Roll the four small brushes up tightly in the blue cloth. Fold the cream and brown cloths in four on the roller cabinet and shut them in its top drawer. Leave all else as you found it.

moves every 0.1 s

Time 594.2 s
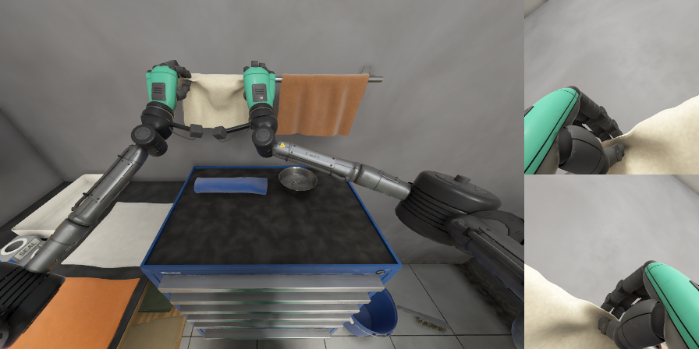C538 R493524389488505599500400505002t516537624i521555626m503555625r488553621l472551610e572556299 L446524389513506599500600494003t515463623i521446626m504446625r488448620l472450609e402581273 E500536

R499498495 L500499496
R500498495e503496500 L500498495499501500500l500501500
R500497494499500501500m501493498 L500498494t502480493
R500497494t501521492 L500497493499500500500
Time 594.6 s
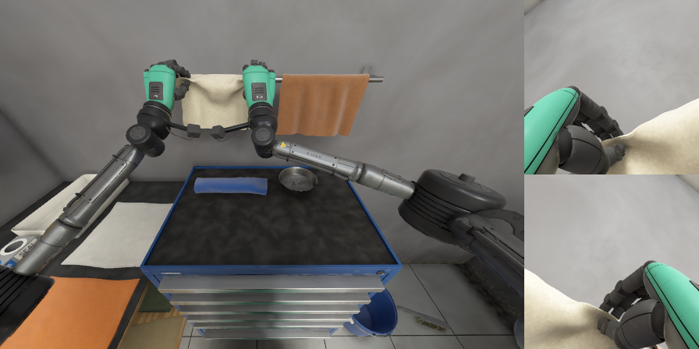C538 R493523387488507599501400507002t516537624i522554626m504555626r488553621l472550610e574555298 L446523386513507599500600493002t515463624i521446626m504446625r488448620l472451609e400579271 E500536

R500498494499500500500i498486495m501493497 L500498493i499513495
R501498496l500499500 L500498496499500500500m500507497
Lt502480492i499514494
Rt501522491i498486494
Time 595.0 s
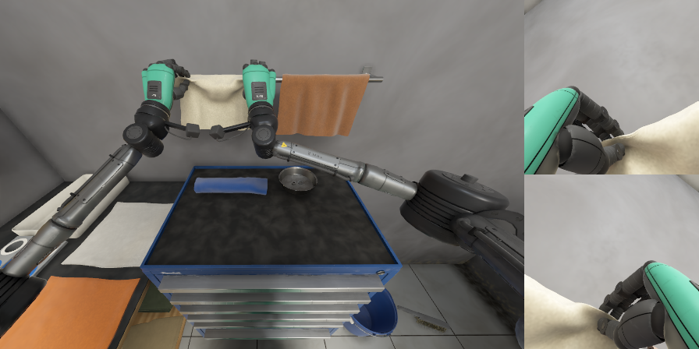C538 R493523386489507599500400507002t516536624i522554626m504554625r488553620l472549610e574555298 L446523385513508599500600492002t515463624i522446626m504446625r488448620l472451609e398578271 E500536

Lm501508497
Li498514495
hold
Lt502479492
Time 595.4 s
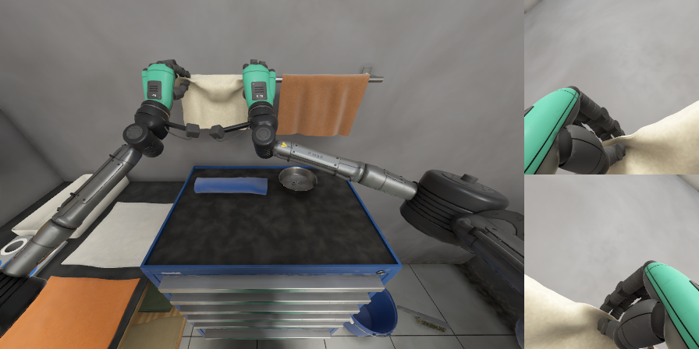C538 R493523386489507599500400507002t516537624i521554626m504554625r488553620l472549610e574555298 L446523385513508599500600492002t516464624i523447626m505447626r488448620l472451609e398578271 E500536

L500499499
hold
L500499499i497514494
hold
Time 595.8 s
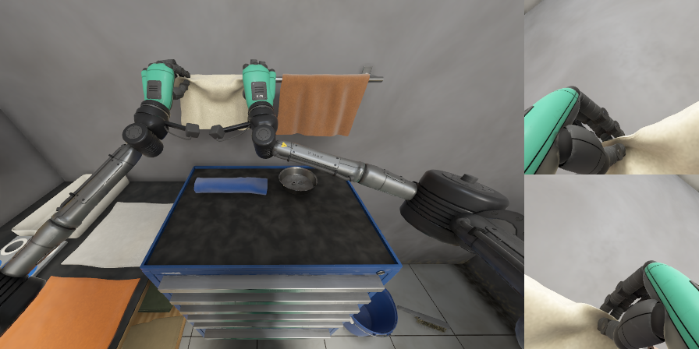C538 R493523386489507599500400507002t516537624i521554626m504554625r488553620l472549610e574555298 L446523385513508599500600492002t515464624i522447626m505447626r488448620l472451609e398578271 E500536

hold
hold
hold
hold
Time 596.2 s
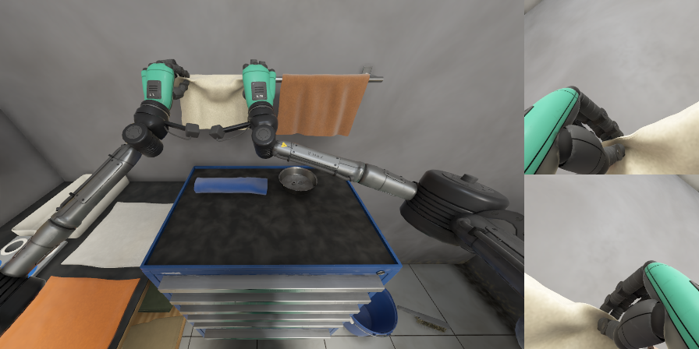C538 R493523386489507599500400507002t516537624i521554626m504554625r488553621l472549610e574555298 L446523385513508599500600492002t515464624i521447626m505447626r488448620l472451609e398578271 E500536

hold
hold
hold
hold
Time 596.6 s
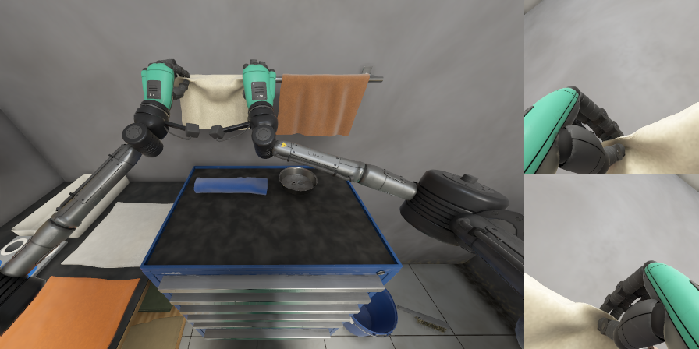C538 R493523386489507599500400507002t516537624i521554626m504554625r488553620l472549610e574555298 L446523385513508599500600492002t515464624i521447626m505447626r488448620l472451609e398578270 E500536

hold
hold
hold
hold
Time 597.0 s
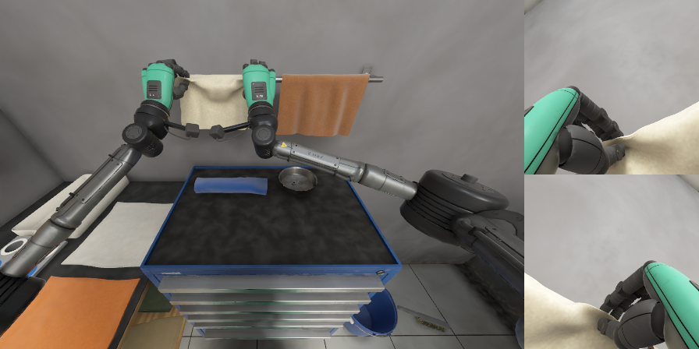C538 R493523386489507599500400507002t516537624i521554626m504554625r488553620l472549610e574555298 L446523385513508599500600492002t515464624i521447626m505447626r488448620l472451609e398578270 E500536

hold
hold
hold
hold
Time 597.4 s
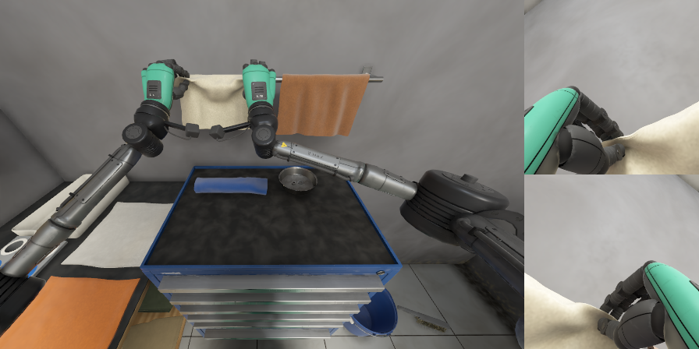C538 R493523386489507599500400507002t516537624i521554626m504554625r488553620l472549610e574555298 L446523385513508599500600492002t515464624i521447626m505447626r488448620l472451609e398578270 E500536

R500499498499500500500 L500499498
R500497491496500500500 L500496491496500500500
R500494484492500500500 L499493484492500500500
R500492478490500500500 L499491478490500500500
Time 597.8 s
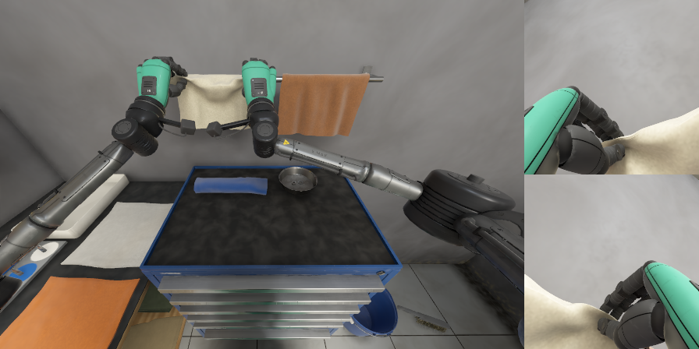C538 R493522381488515598500401515002t516536624i521554626m504554625r488553620l472549610e576555298 L446521381513515598500599485002t515464624i521447626m505447626r488448620l472451609e393573269 E500536

R500492477489500500500 L499493477489500500500
R501493480490500500500e507492500 L500495479490500501500
R501495483491500500500m500494497 L504495482491500501500e478460491
R501497484491500500500 L504497486492500501500e476444489
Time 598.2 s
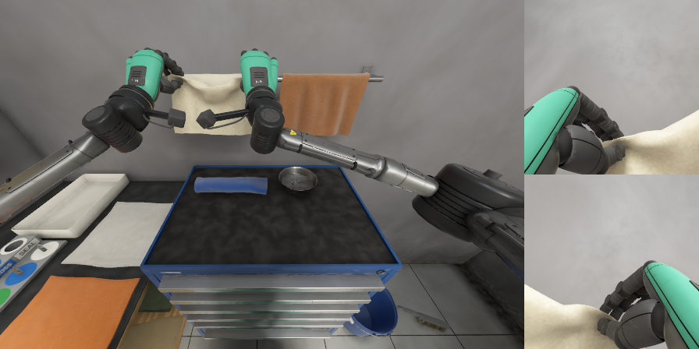C538 R493520373488528595500404528002t516536624i521554626m504554625r488553620l472549610e578552298 L447519373513527595500596473002t515464624i521447626m505447626r488448620l472451609e384561265 E500536

R501498484490500500500 L498497491494499500500e480443488
R501499483489500499500 L495500496e490466492
R500500488492500499500
hold
